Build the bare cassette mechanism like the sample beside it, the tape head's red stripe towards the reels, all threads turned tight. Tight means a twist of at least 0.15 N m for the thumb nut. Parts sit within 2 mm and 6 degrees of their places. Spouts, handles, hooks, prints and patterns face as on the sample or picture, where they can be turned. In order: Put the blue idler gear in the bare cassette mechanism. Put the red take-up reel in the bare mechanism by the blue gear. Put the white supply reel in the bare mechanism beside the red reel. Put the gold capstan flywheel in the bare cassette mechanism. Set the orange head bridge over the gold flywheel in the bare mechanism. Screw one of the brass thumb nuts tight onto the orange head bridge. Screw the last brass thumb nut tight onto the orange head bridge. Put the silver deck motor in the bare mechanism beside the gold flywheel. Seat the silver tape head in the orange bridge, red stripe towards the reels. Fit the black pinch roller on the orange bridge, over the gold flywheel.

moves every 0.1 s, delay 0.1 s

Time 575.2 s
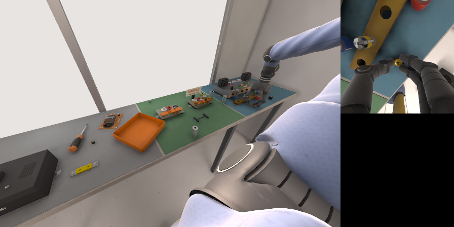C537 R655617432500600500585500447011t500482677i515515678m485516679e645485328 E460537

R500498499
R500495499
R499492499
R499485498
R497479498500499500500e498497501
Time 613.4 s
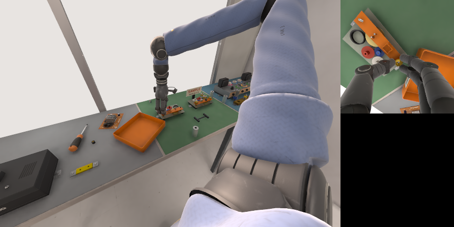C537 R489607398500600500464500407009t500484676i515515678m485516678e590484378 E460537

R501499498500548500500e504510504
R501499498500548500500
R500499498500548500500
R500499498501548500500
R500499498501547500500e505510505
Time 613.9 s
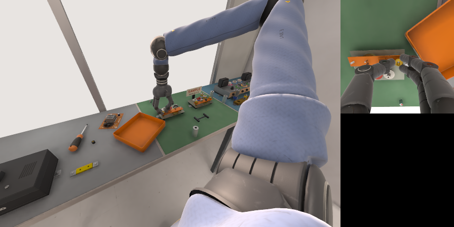C537 R489607397500600500405500470009t500484676i515516678m485516678e591486379 E460537

R500499498501547501500
R500500498500548501500
R499499498500548500500
R499499498500548500500e501507503
R499499498501547500500t500505498i500495498m500497499
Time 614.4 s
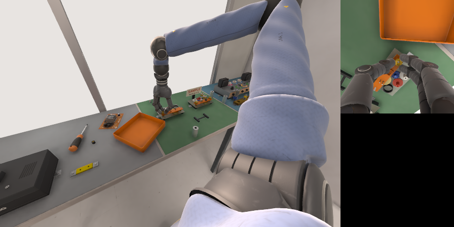C537 R489607397500600500416500554009t500484676i515515678m485515678e592489381 E460537

R499499498501544500500t500502500i500498500m500499500e498493497
R499499499500538500500t500499500i500501500m500501500
R499499499500523500500t500498500i500503500m500502500
R500500499t500497500i500504500m500504500
hold
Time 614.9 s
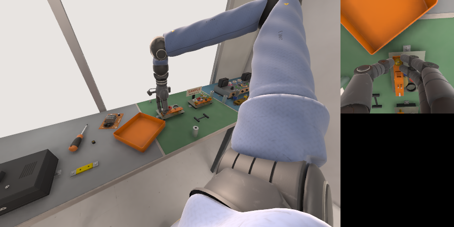C537 R489607397500600500464500593013t500481677i515517678m485517678e591488380 E460537

Rt500499499i500502500
R500498498501497500500
R500498498500484500500i500501500
R500497499500469500500t500499501m500501500e499493496
R500497500500459500500t500499501e498488493
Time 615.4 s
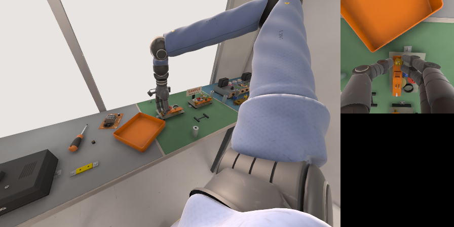C537 R489607396500600500449500586018t500479676i515520678m485520678e591487380 E460537

R501497499500455500500
R501498499500453500500
R501498500500452500500
R500498500500452499500
R500498500500453499500
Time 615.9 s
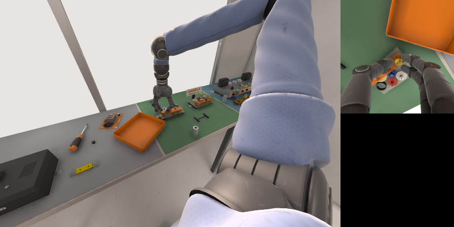C537 R489606397499600500402499519019t500478677i515520678m485520678e590482377 E460537

R500498500500453500500e499498499
R500499500500452500500
R500499500500451500500
R499498499500451499500
R499498499500451499500e497496499
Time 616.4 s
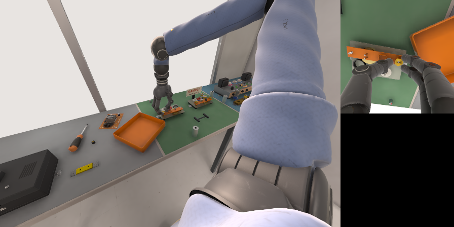C537 R489606398500600500424500435019t500478677i515520678m485520678e588478375 E460537

R498498499500450500500
R499499500500450500500
R499499499500451500500
R499499498500451500500
R498498498500450500500
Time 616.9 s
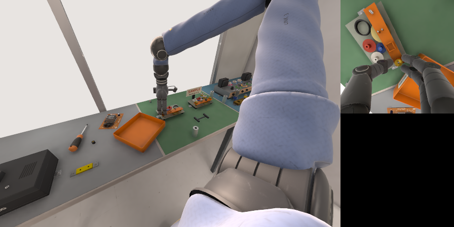C537 R489607398500600500505500400019t500478677i515520678m485520678e586474373 E460537

R498498499500450499500e495495498
R499498499500451499500
R499499498500451500500
R499498497500451500500
R499498497500450500500
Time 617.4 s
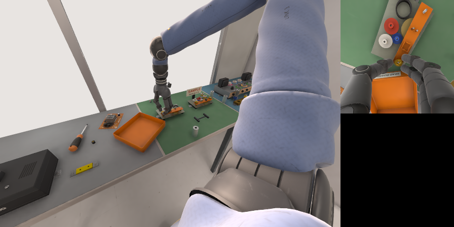C537 R488606398500600500582500443019t500478677i515520678m485520678e583469370 E460537

R499498498500450500500
R499499498499451500500
R500499497500451499500
R500498497500450500500
R501498498500450500500e498496497
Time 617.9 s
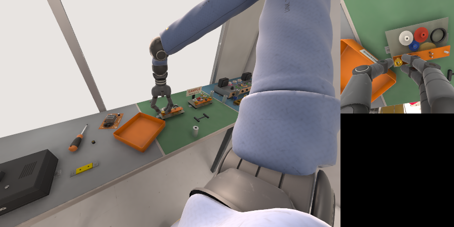C537 R488606397500600500595500531019t500478677i515520678m485520678e579464367 E460537

R501498498500451500500
R501499498500451500500
R501499498500451500500t500504500i500496500m500497500e496496497
R500500498500455500500t500505500i500494500m500495500e509514510
R501501498500461499500t500505500i500494500m500495500e518528520
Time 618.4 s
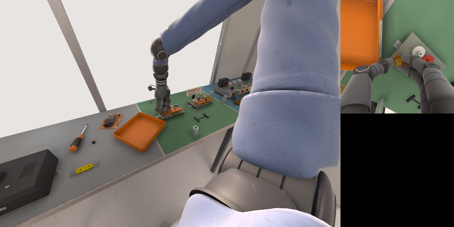C537 R489606397500600500534500594016t500480677i515518679m485519678e577460364 E460537

R502502499500475499500t500501500i500494500m500495500
Rt500504498i500497498m500498499
R499499498500499500500t500515494i500490496m500493497
Rt500523489i500484492m500487494
R500499499500502500500m500486494
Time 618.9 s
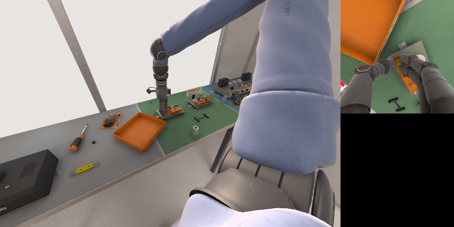C537 R489607396500600500504500600010t500483676i515515678m485515678e581466369 E460537

R500499499500514500500t500522489i500482492m500485493e503507505
R499499500500530500500t500523489i500482492m500484493
R499499500500541500500
R499499500501547500500m500485494
R499500500501549500500e505512508
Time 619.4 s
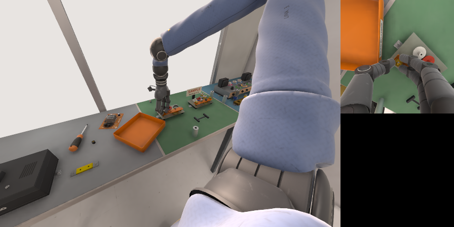C537 R488607396500600500548500588008t500484676i515514678m485514677e582469370 E460537

R499500500501550500500
R500499501500550500500
R500499501501550500500
R500500501501550500500e506512507
R500500501501550500500
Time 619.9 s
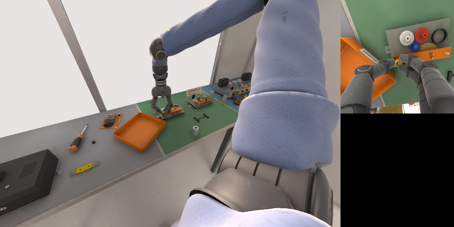C537 R488607397500600500599500516008t500484676i515514678m485514677e584473373 E460537

R501499501501550500500
R501499500501550500500
R501500500501550500500e507512507
R502500500500549500500
R502499500500549500500
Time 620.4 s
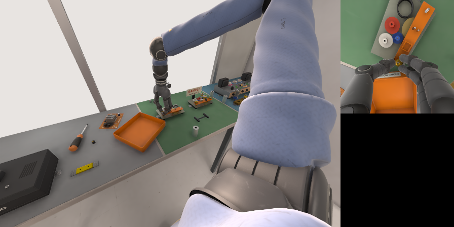C537 R488607398500600500572500431008t500484676i515514677m485515677e586477375 E460537

R502499499501550500500
R502500499501550500500
R502501499500550500500t500520491i500485494m500484493e506513507
R501503499500549500500t500511495m500485494
R501503499500549500500
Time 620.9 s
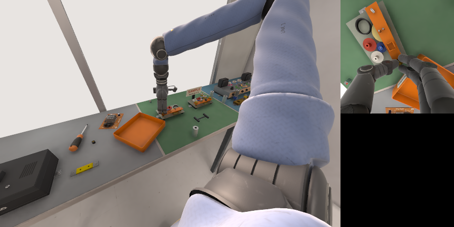C537 R489606398500600500490500401000t500493672i515511677m485514677e589481377 E460537

R501503498500550500500t500512494i500485494m500484493
R501503498500550500500e505512506
R501503498501550500500
R501503498501550500500
R500503498500549501500
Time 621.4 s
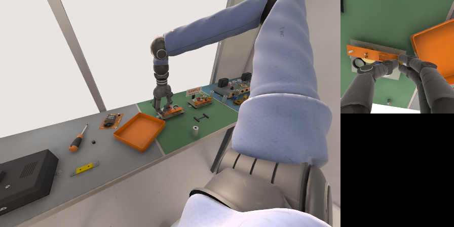C537 R489607398500600500415500447000t500493672i515511677m485514677e590485379 E460537

R500503499500549501500e505513505
R500503499501546500500
R500503499501540500500
R500503499500525500500
hold
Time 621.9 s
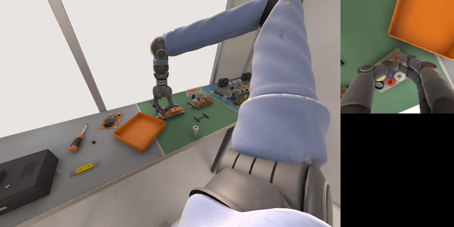C537 R489606397500600500403500524000t500492672i515511677m485514677e591487380 E460537

R501503500501502500500
hold
hold
R501503500500509500500
R500503500500519500500e503508504
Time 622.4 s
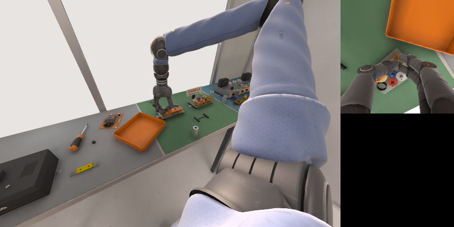C537 R489606397500600500404500529000t500492672i515511677m485514677e591487380 E460537

R500503500501523500500e502504502
R500503499501522500500e498492496
R501503500501515500500
R501503500
hold
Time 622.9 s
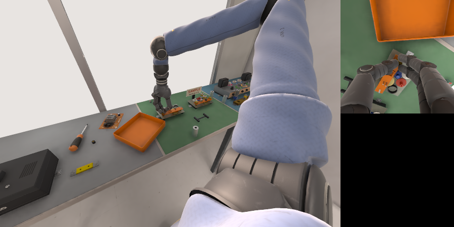C537 R489606397500600499419500559000t500492672i515510677m485513677e591485379 E460537

hold
R501503500501509500500
R501503500501519500500
R501503500501524500500
R501503500501522500500
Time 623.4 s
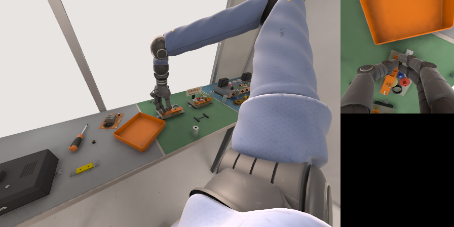C537 R489606397500600500431500572000t500492672i515510677m485513677e591485379 E460537

R501503500501514500500
hold
hold
R501503500501506500500
R501503500501512500500
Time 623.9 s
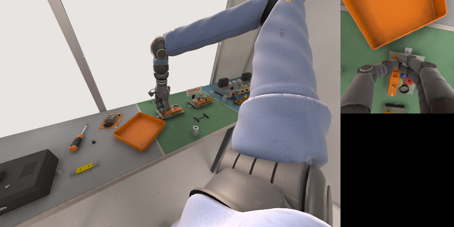C537 R489606397500600500445500583000t500492672i515510677m485513677e591486379 E460537

R501503500501515500500
R501503500501514499500
R501503500501509499500
hold
hold
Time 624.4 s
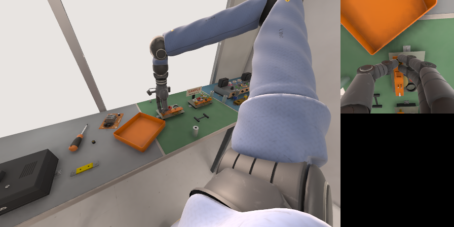C537 R489606397500600500463500593000t500492672i515510677m485513677e591486380 E460537

R502501499
R502500499t500507497i500492496m500491496
Rt500496501i500502499m500500499
Rt500487504i500510501m500507501
Rt500486504i500511501m500508501
R501500499500498500500t500484505i500511502m500508502
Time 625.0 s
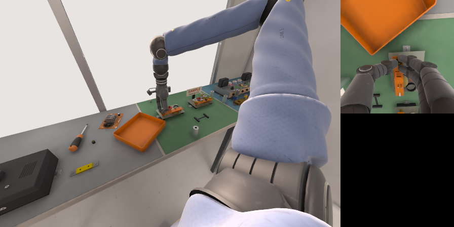C537 R489606397500600500464500593001t500490673i515512676m485514677e591486379 E460537

R500500499500487500500t500488504i500505501m500503501
R500498499500474500500t500498501i500501501
R500497498500462500500t500502499i500499500
R501497498500455500500t500504499e501499499
R501498499500452500500
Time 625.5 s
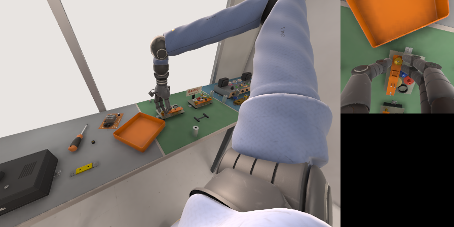C537 R489606397500600500434500575023t500476677i515521678m485521678e591484378 E460537

R500499500500451500500
R500499500500451500500
R500498500500451499500e499498499
R500498500500451499500
R499499500500453500500t500505500i500496500m500495500
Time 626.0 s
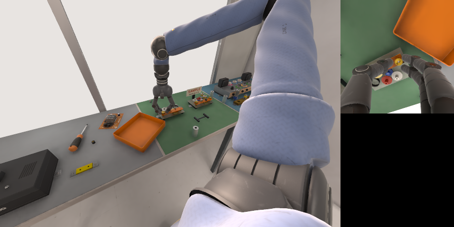C537 R490606397500600500400500495020t500478677i515521678m485521678e590482377 E460537

R499500500500459500500i500495500m500494500
R500502499500467500500t500505500i500495500m500494500
R500501499500480500500t500505500i500499500m500498500
Rt500504499i500497499m500496499
Rt500513494i500490496m500490496
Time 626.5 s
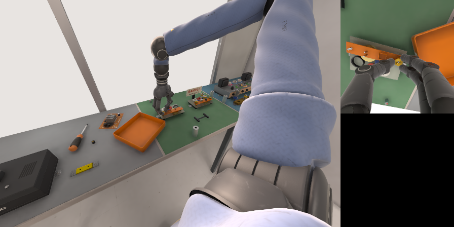C537 R489607398500600500425500434011t500483677i515518678m485516679e589479376 E460537

Rt500521490i500483493m500483493
R500500498500503500500t500522489i500481492m500481492
R500500498500513500500
R501502498500524500500t500513494i500487495m500487495
R501503498500530500500i500487495
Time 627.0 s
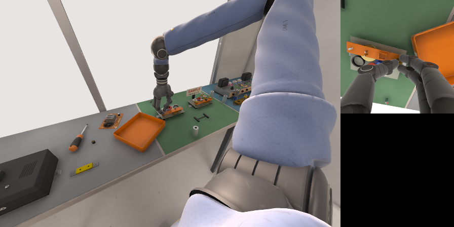C537 R489606398500600500421500439000t500493673i515514677m485511677e589479376 E460537

R501503498500530500500t500512494i500486494m500487494e503510506
R501503498500520500500
Rt500513494i500485494m500486494
Rt500514493m500485493
hold
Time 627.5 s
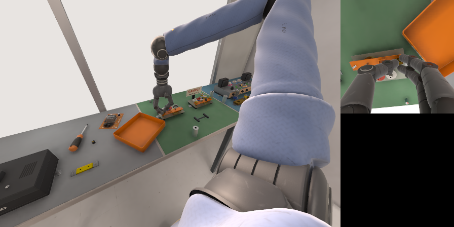C537 R489606398500600500404500473000t500493673i515514677m485511677e590481377 E460537

R501503498500502500500
R501503498500511500500
R501503498500520500500
R500503498500524500500
R500503498500523500500
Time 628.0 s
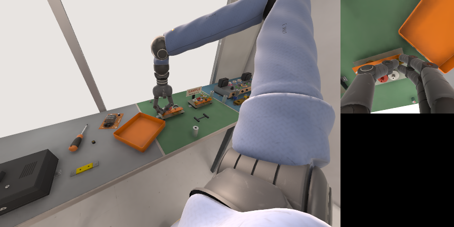C537 R489606398500600500400500490000t500493673i515514677m485511677e590482377 E460537

R500503498500515500500
hold
hold
R500503498501511500500
R500503498501521500500e503509505
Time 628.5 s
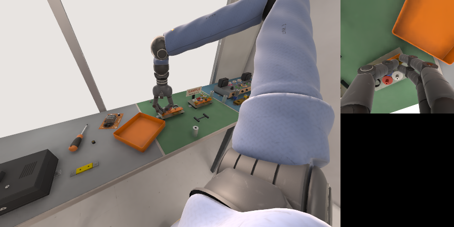C537 R489606397500600500400500508000t500492673i515513677m485511677e590482377 E460537

R500503498500525500500
R500503498500523500500
R500503498500515500500
hold
hold
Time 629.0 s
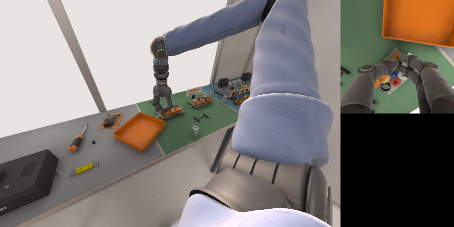C537 R489606397500600500408500540000t500492673i515513677m485511677e590483378 E460537

R500503498501511500500
R500503498501521500500
R500503498500525500500
R500503498500524501500
R500503499500516501500
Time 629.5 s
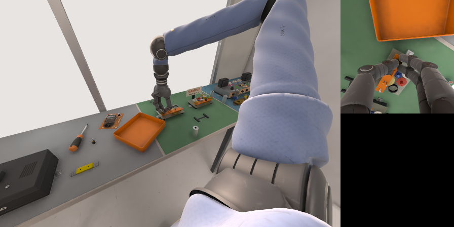C537 R489606397500600500422500563000t500492673i515513677m485511677e590484378 E460537

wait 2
Rt500514493i500485493
Rt500508496i500490496m500491496
Rt500495501i500500499m500502499
Rt500487504i500507501m500509501
R500503498t500485504i500508501m500511502
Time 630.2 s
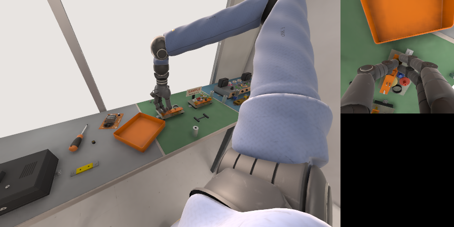C537 R489606397500600499427500569000t500492673i515513677m485511676e591485379 E460537

Rt500484505i500509502
R501503497t500482506i500504501m500503501
Rt500481506i500501500
Ri500499500
Rt500502500
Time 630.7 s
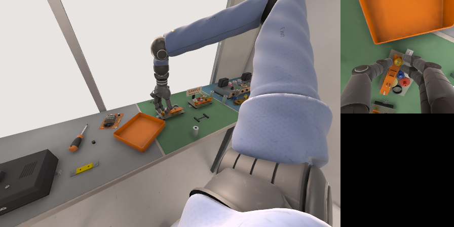C537 R489607397500600500428500570025t500474678i515521678m485521678e591485379 E460537

Rt500507499
hold
Rt500503499
hold
R500496499
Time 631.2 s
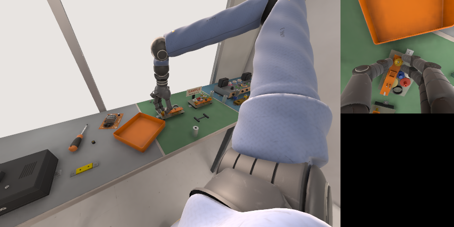C537 R489607397499600500428500570020t500477677i515521678m485521678e591485379 E460537

R500492499t500497500i500503500m500503500
R500486498
R500480499e503497496
R503469503e505495493
R507461510500498499500e506481484
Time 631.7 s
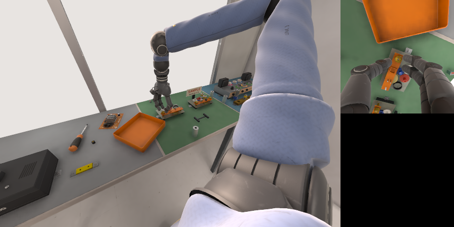C537 R490601397500600500429500570026t500475677i515523678m485523678e592483377 E460537

R515463522500493500500e507475478
R522468533500489500500e505471474
R529479543500484499500e504479480
R533487550501479499500e504491490
R536495554501476499500
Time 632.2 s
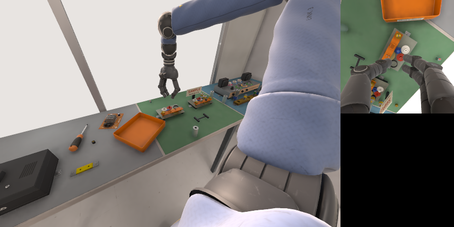C537 R500585414499600499416500554026t500475677i515524678m485523678e595471366 E460537

R537497555501475499500
R536499554501475499500
R535499553501476499500
R535499553501476499500
R536499554501475499500e487506512
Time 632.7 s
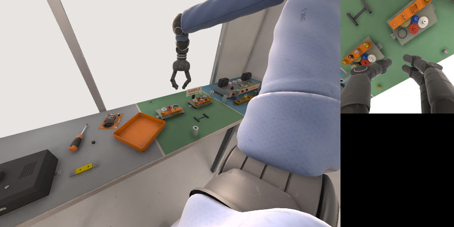C537 R520585444499600499401500512026t500475677i515524678m485523678e595471365 E460537

R536499555501475500500
R536501555501476500500
R535501554502476499500
R534503553502475499500
R533512551501475499500
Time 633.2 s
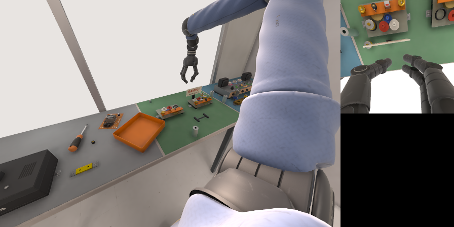C537 R539585473499600499406499467026t500475677i515524678m485523678e586472371 E460537

R531523547501476499500
R525533537502479500500
R517538525502481500500
R510536513502485500500
R503531505502488499500
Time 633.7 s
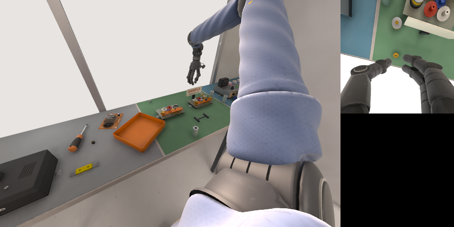C537 R553600493499600499426499433026t500475677i515524678m485523678e573481382 E460537

R501522500501492500500
R500514498501495500500
R500507498
R499503499
R499500499
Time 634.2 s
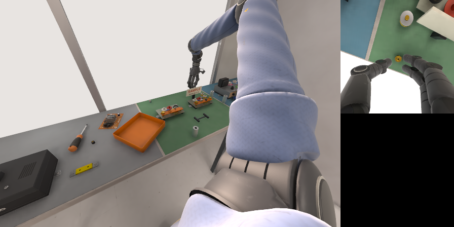C537 R553609494500600500433500425026t500475677i515524678m485523678e574486385 E460537

hold
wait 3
R500497498
hold
hold
hold
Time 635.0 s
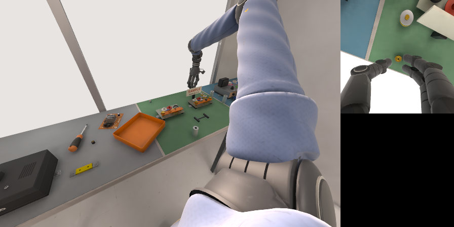C537 R553609494500600500433500426026t500475677i515524678m485523678e574486385 E460537

R499504498
R499510498
R499515499
R499514499
R500511499500500500500
